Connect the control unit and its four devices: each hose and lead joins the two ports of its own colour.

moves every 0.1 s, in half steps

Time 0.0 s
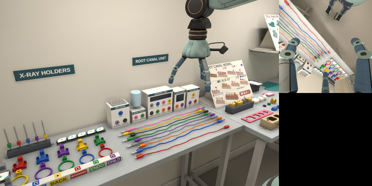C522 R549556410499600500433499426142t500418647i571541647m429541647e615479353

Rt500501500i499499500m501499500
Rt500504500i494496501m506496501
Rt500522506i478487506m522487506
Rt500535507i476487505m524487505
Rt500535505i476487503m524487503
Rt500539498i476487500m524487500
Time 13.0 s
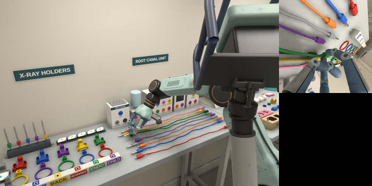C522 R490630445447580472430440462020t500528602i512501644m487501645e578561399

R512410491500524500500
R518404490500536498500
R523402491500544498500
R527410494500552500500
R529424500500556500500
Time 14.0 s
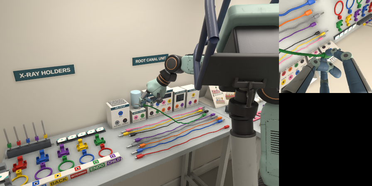C522 R503596448446581523426441533020t500528602i512501644m487501645e601547373

R531516536502562500500
R530532544500560498500
R528548551500556498500
R523564558500552500500
R520576561500546500500
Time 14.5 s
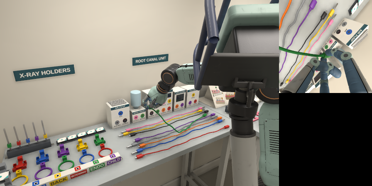C522 R512606461465581548453441566020t500528602i512501644m487501645e600548375

R513578559500530500500
R508574554
R503560540502504500500
R498546529
R496530517500500498500
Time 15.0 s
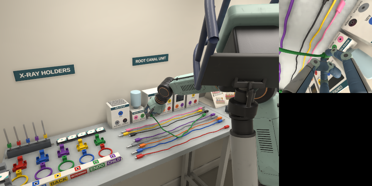C522 R514624475472581552462441571020t500528602i512501644m487501645e592551382

R498516511
R499508506500500500500
hold
hold
hold
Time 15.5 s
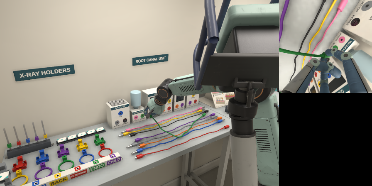C522 R514626476472581552462441571020t500528602i512501644m487501645e590551384

R490514502502500502500
R483528508505500503500
R480532513505500503500
R484528512505500503500
R488520509
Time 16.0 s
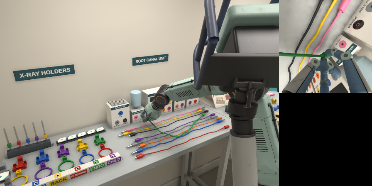C522 R510633478471578555463438569020t500528602i512501644m487501645e587553386

R494512508
R497504505
R498500502
hold
hold
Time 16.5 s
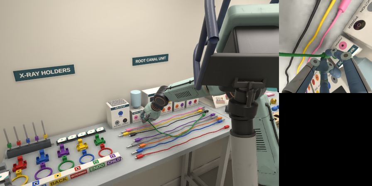C522 R509634479471578555464438569020t500528602i512501644m487501645e586554388

hold
R501498504
R499498506
R497498507
R495500507
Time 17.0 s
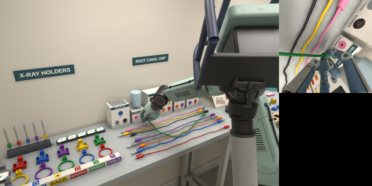C522 R509633480471578555463438569020t500528602i512501644m487501645e586554388

R496500509
R494500510
R492500512
R492500512
R495500507
